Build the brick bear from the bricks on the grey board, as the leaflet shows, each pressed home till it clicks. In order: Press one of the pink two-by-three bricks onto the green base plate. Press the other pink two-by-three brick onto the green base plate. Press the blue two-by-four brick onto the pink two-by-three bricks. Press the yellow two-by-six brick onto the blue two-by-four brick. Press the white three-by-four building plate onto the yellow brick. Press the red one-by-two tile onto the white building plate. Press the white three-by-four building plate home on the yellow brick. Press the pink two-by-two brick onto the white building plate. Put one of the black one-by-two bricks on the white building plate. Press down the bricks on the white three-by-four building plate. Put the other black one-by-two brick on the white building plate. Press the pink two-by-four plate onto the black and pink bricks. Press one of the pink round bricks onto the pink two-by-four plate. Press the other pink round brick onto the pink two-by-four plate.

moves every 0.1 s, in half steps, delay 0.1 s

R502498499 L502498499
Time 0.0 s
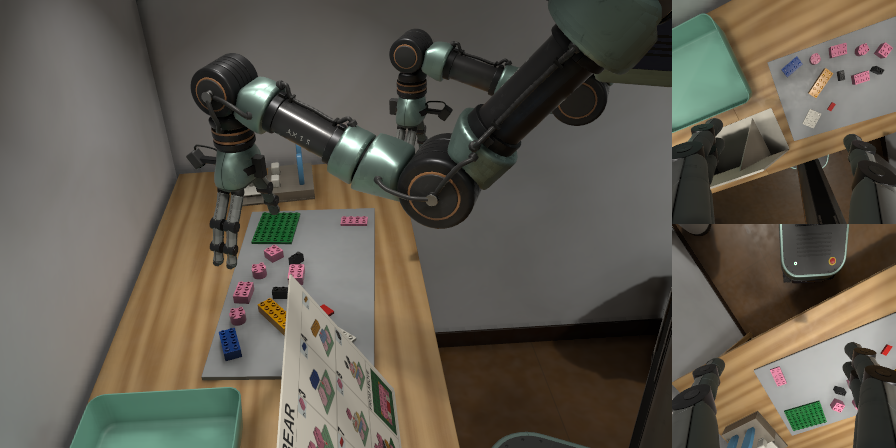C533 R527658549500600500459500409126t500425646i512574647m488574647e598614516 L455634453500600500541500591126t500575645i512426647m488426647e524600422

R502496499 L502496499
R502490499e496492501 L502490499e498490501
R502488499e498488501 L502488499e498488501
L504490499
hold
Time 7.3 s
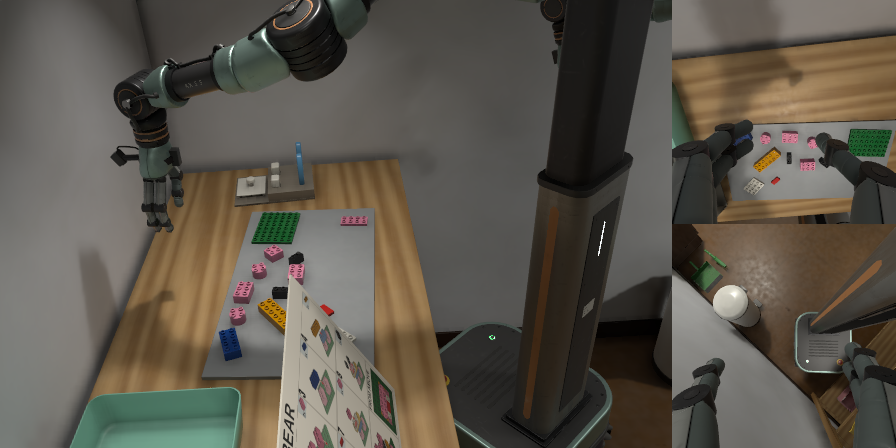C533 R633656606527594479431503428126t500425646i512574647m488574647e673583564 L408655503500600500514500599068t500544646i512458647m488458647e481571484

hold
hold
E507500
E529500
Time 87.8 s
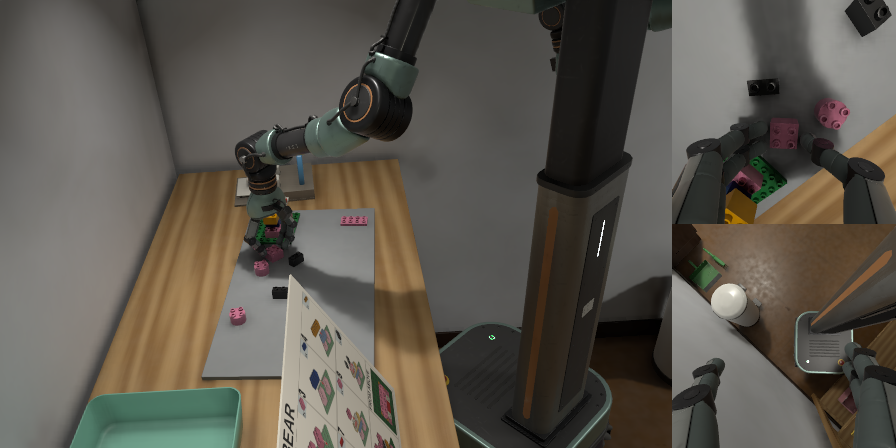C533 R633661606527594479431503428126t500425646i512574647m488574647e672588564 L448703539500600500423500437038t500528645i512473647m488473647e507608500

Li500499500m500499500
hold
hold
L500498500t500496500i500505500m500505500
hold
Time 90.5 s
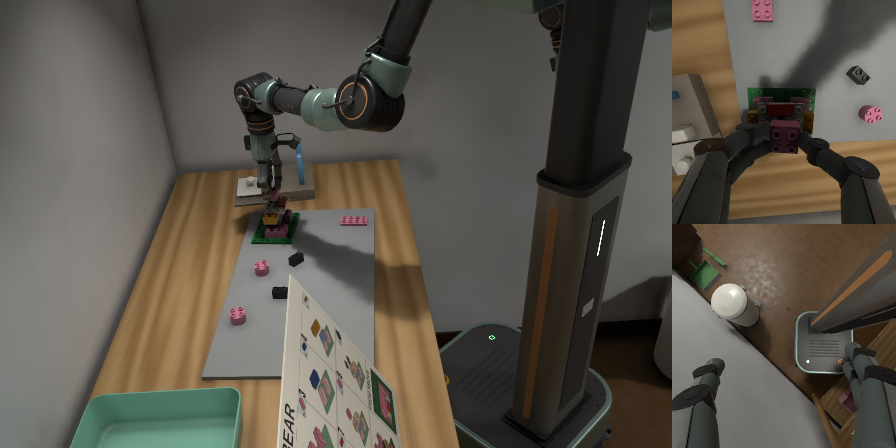C533 R633661606527594478431503428126t500425646i512574647m488574647e672588564 L447682568501600500488500401025t500522644i512479646m488479646e505611515

hold
L502498500
hold
hold
L500506500500498500500
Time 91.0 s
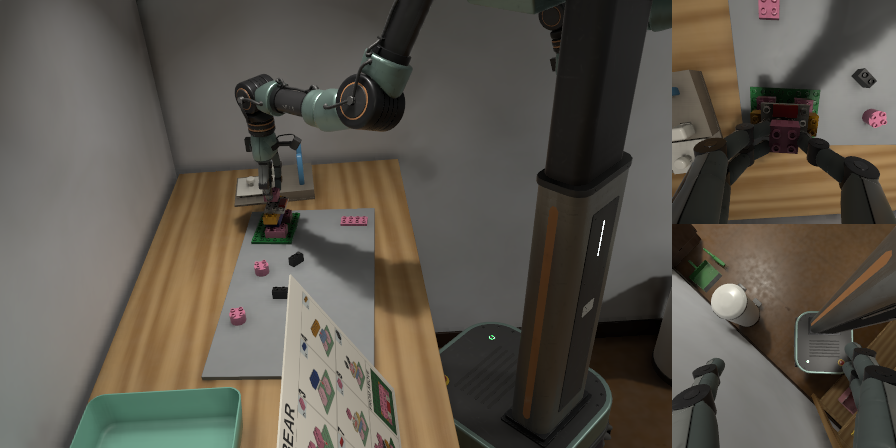C533 R633661606527594478431503428126t500425646i512574647m488574647e672588564 L447682568501600500488500401025t500522644i512479646m488479646e505612516

L500514500500496500500
L500514500
L502510500
L502508500
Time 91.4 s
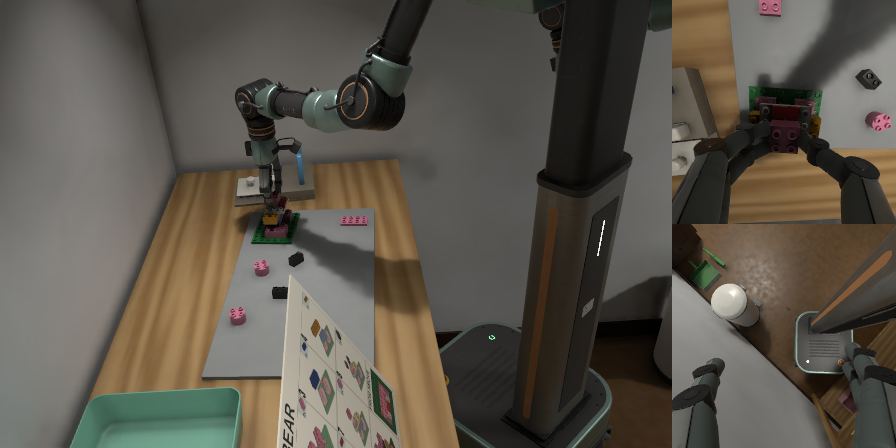C533 R633661606527594478431503428126t500425646i512574647m488574647e672588564 L447685568501600500490500401025t500522644i512479646m488479646e505612517

L502508499
hold
hold
L500504498500500500500
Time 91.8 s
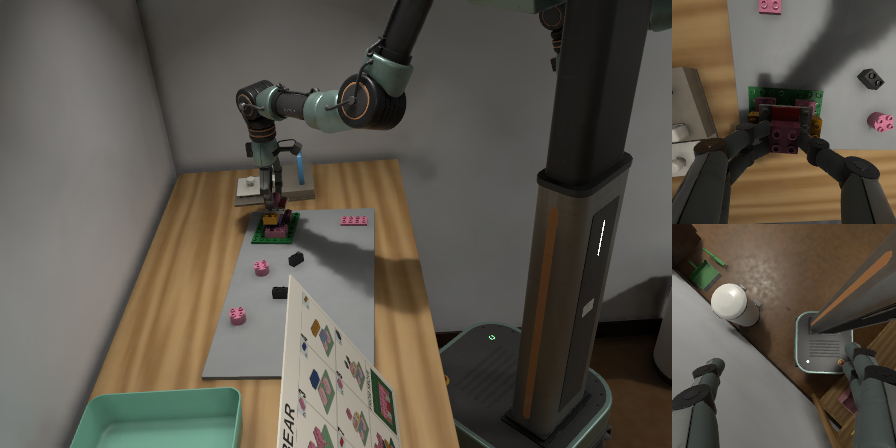C533 R634661606527594479431503428126t500425646i512574647m488574647e672588564 L447685568500600500490500401025t500522644i512479646m488479646e505612517

hold
L500506498
L500510498
L500516498
L500522500
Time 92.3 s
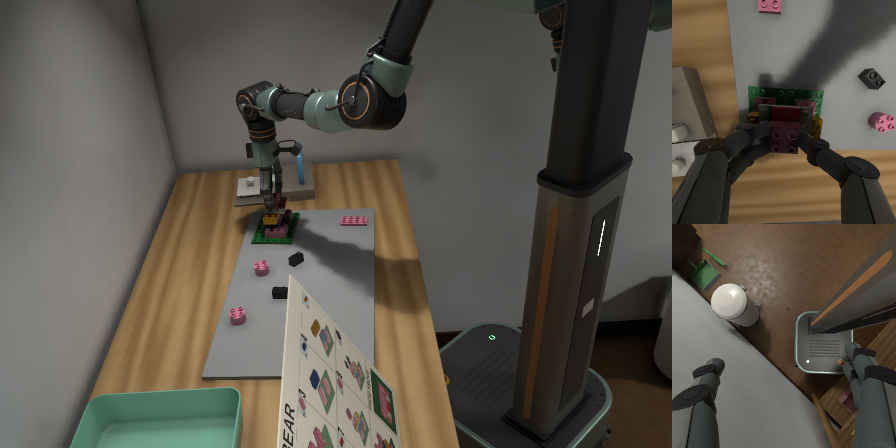C533 R634661606527594479431503428126t500425646i512574647m488574647e672588564 L447686568500600500490500401025t500522644i512480646m488479646e505612517

L500524500
L500524498
hold
L500518498
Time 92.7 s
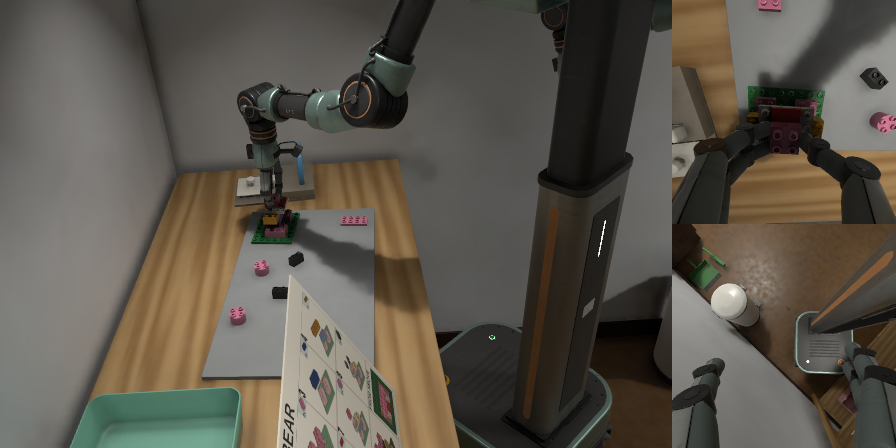C533 R634661606527594479431503428126t500425646i512574647m488574647e672588564 L447687568499600500490500401025t500522644i512480645m488480646e505612518

L500512498
hold
hold
hold
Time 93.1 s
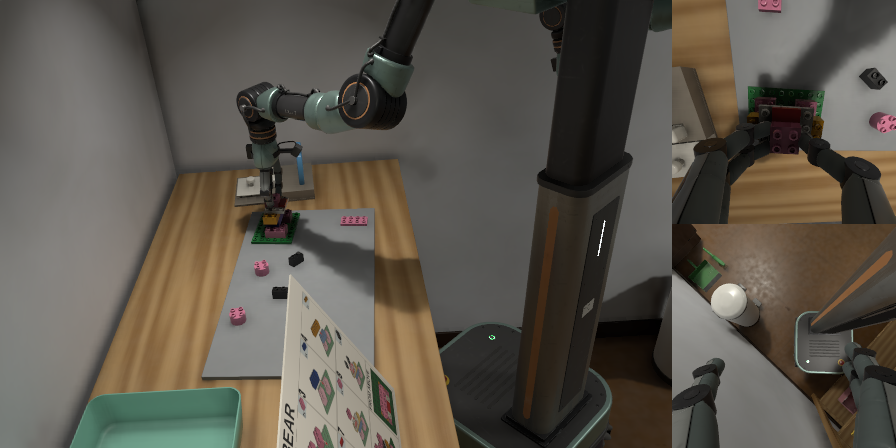C533 R634661606527594479431503428126t500425646i512574647m488574647e672588564 L447686568500600500490500401025t500522644i512480645m488480646e506612518

L500508498t500480492i500515495m500515495
L500506498t500493498i500505499m500505499
L500502498t500501500i500499500m500499500
L500498498t500502500i500498500m500498500
